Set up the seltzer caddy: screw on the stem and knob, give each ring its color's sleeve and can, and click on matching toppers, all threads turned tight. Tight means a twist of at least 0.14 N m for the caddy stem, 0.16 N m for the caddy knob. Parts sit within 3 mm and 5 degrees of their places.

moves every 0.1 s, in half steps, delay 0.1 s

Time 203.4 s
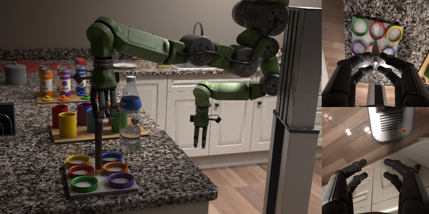C515 R551662703500600500484500401040t518472647i518528646m482528646r482472646e628587700 L459587551500600501459500591018t518517645i518483645m482489644r482512643e529537579

L505500490500576500500t500486494i500522490m500519491r500481491
L503498486500600500500t500474487i500538479m500535479r500465480
Re498502500 L499498484500610500500t500473486i500538478m500531480r500469481e491522489
L497498486500612502500t500475487i500536480m500526484r500475485e487522489
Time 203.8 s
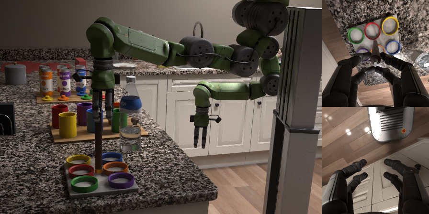C515 R551662703500600500484500401040t518472647i518528646m482528646r482472646e628587700 L459587549501600500519499598015t519516645i518485645m482495642r482505642e528540577

Re500498500 L495496487500612502500t500476489i500533483m500524486r500477487e485518489
L491496489500612500500t500478490i500531484m500522488r500479488e485510491
Re500494500 L489498491500614500500t500479490i500530484m500520488r500480488e481508490
Re496498500 L487498493500614500500t500481491i500528486m500518489r500482490e481510492
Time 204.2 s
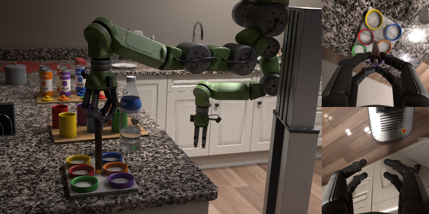C515 R552662703500600500484500401040t518472647i518528646m482528646r482472646e628587700 L457587546500600500578500562015t519516646i518485645m482495642r482505642e526543576

L486498497500612500500t500482492i500526488m500517491r500484492
L486498501500612500500t499483493i500524489m500515492r500485493
L486498505500612500500i500523489r500486493
L487498507500612502500t499484493i500523490m500514493
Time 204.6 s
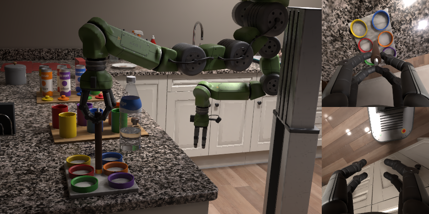C515 R551662703500600500484500401040t518472647i518528646m482528646r482472646e628587700 L453587545501600500597499475016t519516646i518485646m482495643r482506643e521544574

L487498509500612502500i500521490m500513493r500487493
L489498511500612500500t500485494i500521491m500512494r500488494
L493498513500612500500i500520491
L495498516500612500500t500486494m500511494r500489494
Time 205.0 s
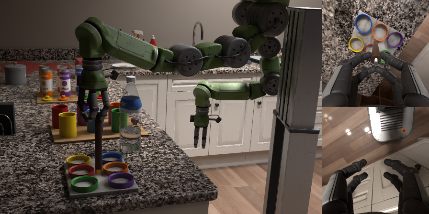C515 R552662703500600500484500401040t518472647i518528646m482528646r482472646e628587700 L451587547500600500557500418016t518517646i518485646m482495643r482506643e520545575

L499498516500612500500
L500498518500614500500i500520492m500511495r500490495
Re500498500 L504498516500614500500e499524508
L508498517500612500500e503524506
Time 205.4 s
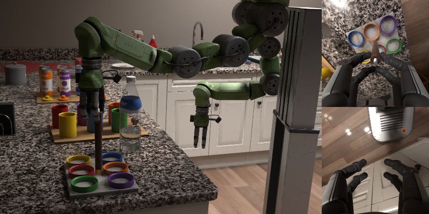C515 R552662703500600500484500401040t518472647i518528646m482528646r482472646e628587700 L450587550501600500479500402016t519516646i518484646m482495643r482506643e519547576

Re498500500 L511498515500612500500e509510507
Re500504500 L513498513502614500500e513500507
Re500506500 L515498509502614500500t499488495i501520492m500510495e517496508
Re500506500 L517500508500610500500e518496506
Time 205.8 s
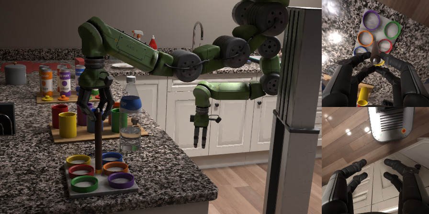C515 R551662703500600500484500401040t518472647i518528646m482528646r482472646e628587700 L452587553500600500414500448016t519516646i518484646m482495643r482506643e521550578

Re500506500 L516500505500596500500i501519492r500491496e518494506
L514498503500578500500i501519492m500509495e512498503
L508498503500546500500i501519492e506500501
Li501519492
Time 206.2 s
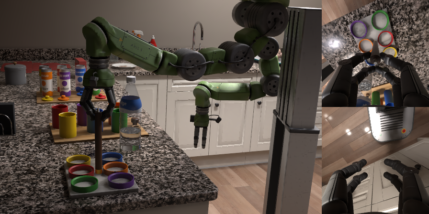C515 R552662703500600500484500401040t518472647i518528646m482528646r482472646e628588700 L455587554500600500401500515016t518516646i518484646m482495643r482506643e524549579

Lt500490496i501517493m500507497r500493497
Lt500488496i501519492m500509496r500491496
Lt500491497i500515494m500507497r500493497
L502498504502498500500t500497499i500505499m500503499r500498499
L502498504502494500500t500501500i500499500m500499500r500501500
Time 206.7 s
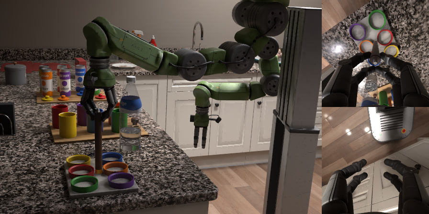C515 R552662703500600500484500401040t518472647i518528646m482528646r482472646e628588700 L455587554500600500402500522017t518516646i518483646m482494643r482506643e524549579

L500498504500486502500i500499500r500501500
L498498504500472502500t500502500i500499500m500498500r500501500
L494498501500438500500t500503500i500499500m500498500r500502500
L488498499500404500500t500506500i500495500m500492501r500508501
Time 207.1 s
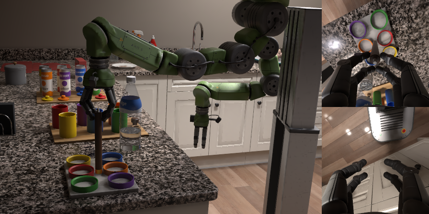C515 R551662703500600500484500401040t518472647i518528646m482528646r482472646e628588700 L454587554500600500400500498022t518519646i518481647m482492643r482508643e524548579

L486498497500388500500t500505500i500494499m500487502r500513502
L486496495498386500500i500496499m500487502r500512502
L489496491498386500500i500498500m500491502r500509502
L491496487500386502500t500501500m500495501
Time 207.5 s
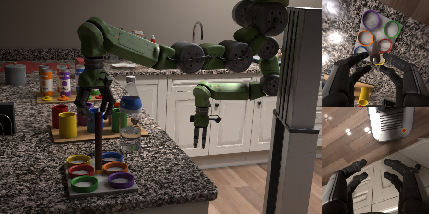C515 R551662703500600500484500401040t518472647i518528646m482528646r482472646e628588700 L451587552500600500433500426032t518524646i518476646m482479646r482521646e522541578

L495498486500384502500m500497501r500503501
L499498484500386500500
L503498484500386500500
L505498484500386500500m500499500
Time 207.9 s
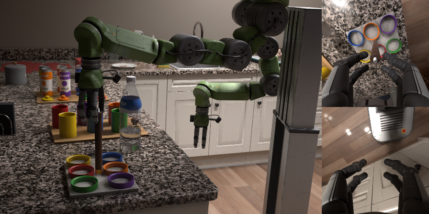C515 R552662703500600500484500401040t518472647i518528646m482528646r482472646e628588700 L450587549500600500500500400033t518524646i518475647m482476647r482524646e521537577

L509496487498386500500e505486494
L511496487498386500500e507498495
L515500489500386500500e509506495
L517498492500386502500e508506497
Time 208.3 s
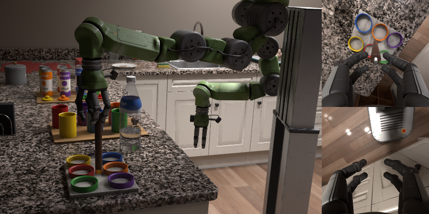C515 R551662703500600500484500401040t518472647i518528646m482528646r482472646e628588700 L451587546501600500574499433033t518524646i518475647m482476647r482524646e522533575

L518498496500384502500e510508499
Re498500500 L520498500500384500500e514504501
L522498504500384500500e512506503
L520498506500386500500e512510505
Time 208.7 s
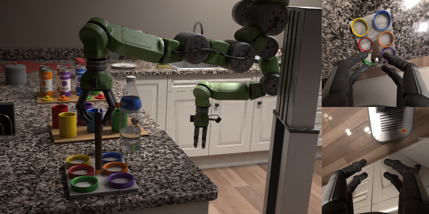C515 R551662703500600500484500401040t518472647i518528646m482528646r482472646e628587700 L455587545500600500598500520033t518524646i518475647m482476647r482524646e526535575

Re498502500 L517498510500386500500e512504505
L517498512500386500500e509506507
L515498515500384500500e509506509
L510498517500384500500e505504509
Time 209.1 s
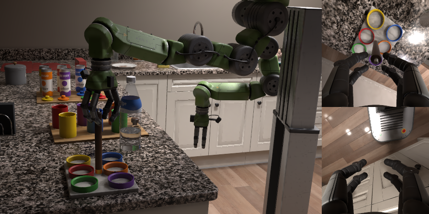C515 R551662703500600500484500401040t518472647i518528646m482528646r482472646e628588700 L458587547500600500560500580033t518524646i518475647m482476647r482524646e528536576

Re498500500 L506496519500384500500e505498511
L504500520500388500500e501500510
L501498516500402500500e497502508
L501498514500422500500e495502506
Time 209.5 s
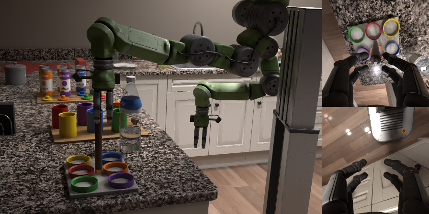C515 R551662703500600500484500401040t518472647i518528646m482528646r482472646e628588700 L459587551500600500475500597033t518524646i518475647m482476647r482524646e529537579

L501498508500454500500e496500504
Le498498502
hold
hold
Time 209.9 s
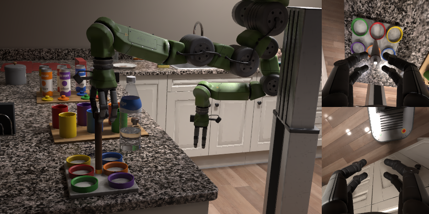C515 R551662703500600500484500401040t518472647i518528646m482528646r482472646e628588700 L459587551500600500456500590033t518524646i518475647m482476647r482524646e529537579

L502498502500502500500t500498500i500503500m500503500r500498500
L502498502500504500500t500492500i500508500m500508500r500492500
L502498500500506500500t500497499i500504499m500504499r500496499
L504498498500512500500t500488495i500518493m500519493r500481493
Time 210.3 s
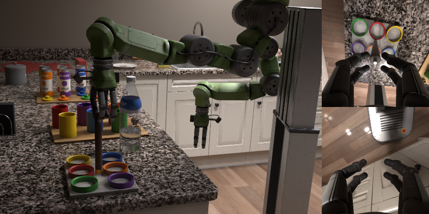C515 R551662703500600500484500401040t518472647i518528646m482528646r482472646e628588700 L458587551500600500457500590024t518520646i518480647m482480647r482520646e529537579

L504498496500528500500t500497500i500503500m500504500r500497500
L505498494500548500500t500504502i500497502m500501502r500499502
L505498490500576502500t500496499i500509497m500503499r500497499
L503500486500598500500t500483492i500526487m500522488r500478488
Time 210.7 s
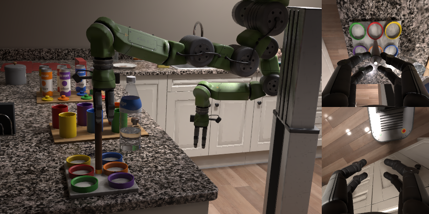C515 R551662703500600500484500401040t518472647i518528646m482528646r482472646e628588700 L459587550500600500483500598021t518519646i518482646m482486646r482514646e529538579

Re498502500 L499498486500610500500t500471485i500540476m500536477r500464477e489520489
Re500502500 L495498486500612500500i500538478m500528482r500472482e485520489
Re500500500 L493496487500612500500t500474487i500537479m500526484r500474484e485516489
L491496489500612500500i500535480r500475485
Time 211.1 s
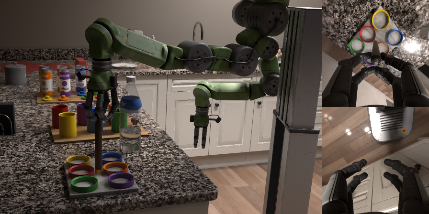C515 R551662703500600500484500401040t518472647i518528646m482528646r482472646e628588700 L458587547500600500557500582015t518516645i518485645m482495641r482505641e527542577

L489498493500612500500t500476488i500534480m500524485
L486498495500612500500i500533481m500523486r500477486
L486498499500614502500t500478489i500532482m500522487r500478487
L486498501500614502500t500478490i500531484m500521488r500479488
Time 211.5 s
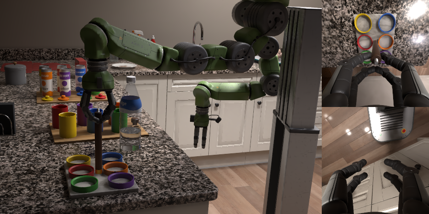C515 R552662703500600500484500401040t518472647i518528646m482528646r482472646e628588700 L455587545501600500599499514015t518516645i518485645m482495642r482505642e524543575

Re498500498 L486498505500612500500e482508498
L487498509500612500500t500479490e482506500
Re500502500 L489498511500612500500i500530484m500520488r500480488e486506503
Re500498500 L491498513500612500500t500479491i500529485m500520489r500480489e488506503
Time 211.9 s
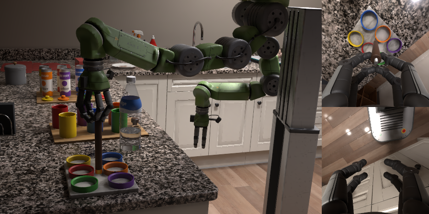C515 R551662703500600500484500401040t518472647i518528646m482528646r482472646e628588700 L451587546500600500572500430015t518516645i518485645m482495642r482505642e520545575

Re498494500 L493498515500612500500e489508505
L497498516500612500500
L500498518500612500500t500480491m500519490r500481490
L502498518500612500500t500482491i500528486m500518490r500483490
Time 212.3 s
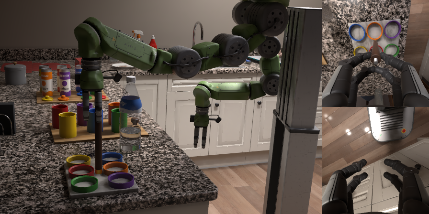C515 R552662703500600500484500401040t518472647i518528646m482528646r482472646e628587700 L450587550500600500498500400015t519516646i518485645m482495642r482505642e519547576

L506498517500612500500t500483492i500526487m500517491r500484491
L509498515500612500500i500525488m500516492r500485492
L513498513500614500500t499484493m500515492
Re498502500 L515498511500614500500e511504507
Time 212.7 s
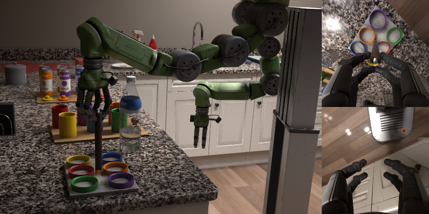C515 R552662703500600500484500401040t518472647i518528646m482528646r482472646e628587700 L452587553500600500426500433016t519516645i518484646m482495643r482505642e520551578

Re498504500 L515498509500612500500r500486492e515496507
Re498504500 L518498506500608500500t500485494i501524489r500486493e518492506
Re500504500 L516498503500596500500e516494503
L512498501500576500500e510496501
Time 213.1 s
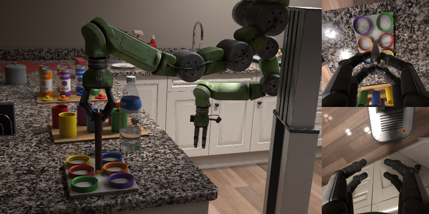C515 R552662703500600500484500401040t518472647i518528646m482528646r482472646e628588700 L454587554500600500400500495016t518516646i518484646m482495643r482505642e522550579

Re498502500 L508498501500544500500i501524489m500514493e506496501
L504498502500518500500t500486494i501523490m500513493r500487493
Lr500488494
Li501522490m500512494
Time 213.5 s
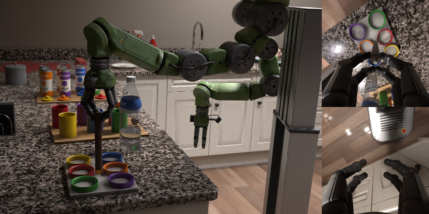C515 R552662703500600500484500401040t518472647i518528646m482528646r482472646e628588700 L456587554500600500403500523016t518516646i518484646m482495643r482505643e524549579

Lt500490496i501517494m500509496r500491496
L500498502500496500500t500497499i500506498m500503499r500497499
L500498502500492500500t500501500i500499500m500499500r500501500
L500498502500484500500t500501500
L498498502500472500500t500502500i500499500m500499500r500501500
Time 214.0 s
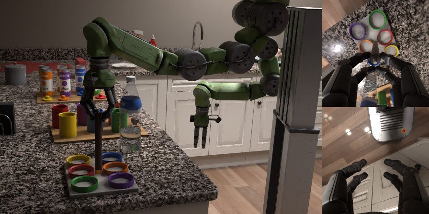C515 R551662703500600500484500401040t518472647i518528646m482528646r482472646e628588700 L455587554500600500402500518020t518517646i518482646m482493643r482507643e524549579

L492498501500436500500t500502500i500499500m500498500r500502500
L488498501500402502500t500506500i500495500m500492501r500508501
L486496497500386502500i500493500m500487502r500513502
L486496495500384502500i500495500m500487502r500513502
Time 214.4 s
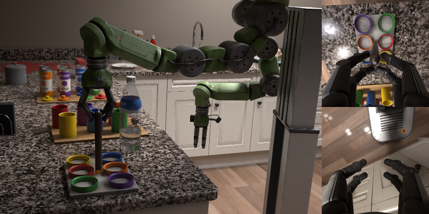C515 R551662703500600500484500401040t518472647i518528646m482528646r482472646e628588700 L452587553500600500409500458029t518523646i518477646m482486644r482514644e523544579

L489498491500382500500i500498500m500491502r500509502
L493498487500382500500m500495501r500505501
L496498484500382500500t500501501m500497501r500503501
L499498484498382502500e495482491
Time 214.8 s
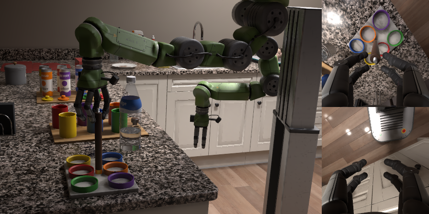C515 R551662703500600500484500401040t518472647i518528646m482528646r482472646e628588700 L450587551500600500472500404033t518524646i518475647m482477646r482523646e521538577

L503498484498382502500e499486492
L507498485500382500500
L509496485500384500500
L513498487500384500500e505496494
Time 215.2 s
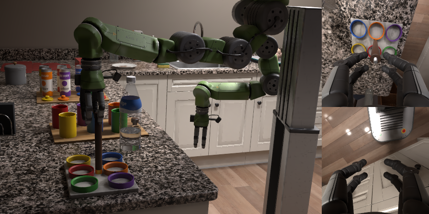C515 R552662703500600500484500401040t518472647i518528646m482528646r482472646e628587700 L451587547501600500546500411034t518525647i518475647m482476646r482524646e521535576

L515498489500382502500
L519498494500382502500e512506497
L520496496500382500500e510504501
L522498500500382500500e510510501
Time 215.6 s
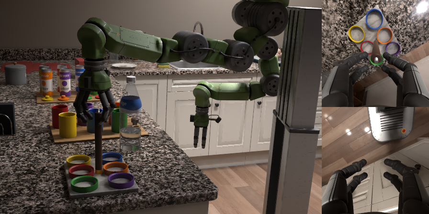C515 R551662703500600500484500401040t518472647i518528646m482528646r482472646e628588700 L454587545500600500599500486034t518525647i518475647m482476646r482524646e524535575

Re498502500 L520498504500382500500e514506505
L519498510500382500500e511506507
L517498512500382500500e509508507
L515498513500386500500e509504509
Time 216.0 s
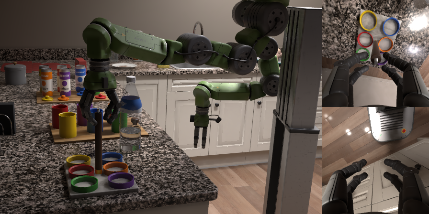C515 R551662703500600500484500401040t518472647i518528646m482528646r482472646e628588700 L457587546500600500575500566034t518525647i518475647m482476646r482524646e528536576

L513498515500398500500e505506509
Re498502500 L509498513500418500500e505500507
L505500509500452500500e500500504
Le496498502
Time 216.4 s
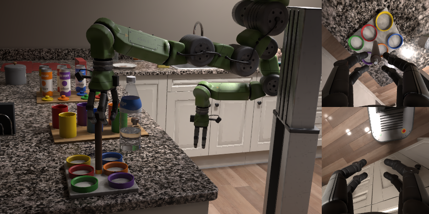C515 R552662703500600500484500401040t518472647i518528646m482528646r482472646e628588700 L459587548500600500529500596034t518525647i518475647m482476646r482524646e529537577

hold
hold
L502498500500502500500t500494500i500505500m500505500r500495500
L502498500500506500500i500511500r500490500
L504498500500508500500t500494500i500507500m500505500r500495500
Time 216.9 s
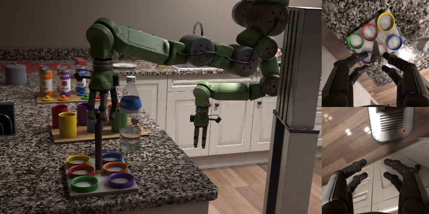C515 R551662703500600500484500401040t518472647i518528646m482528646r482472646e628588700 L459587548500600500526500597031t518523647i518476646m482477647r482523646e529537578

L502498500500510500500t500494500i500505500m500505500r500495500
L500498498500526500500i500501500m500505500r500497500
L498498496500548500500t500494498i500508498m500507498r500493498
L497498492500578500500t500485493i500522490m500519491r500481491
